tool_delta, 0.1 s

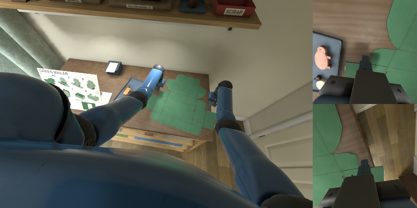R 416 796 445, 0 100 0, 94 0 -34, 0. L 14 796 591, 0 100 0, 94 0 -34, 0. Base. Camera 833, 0 87 49, 100 0 0

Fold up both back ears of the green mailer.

R500497508500500500501 L501503508500500500501 B500500500
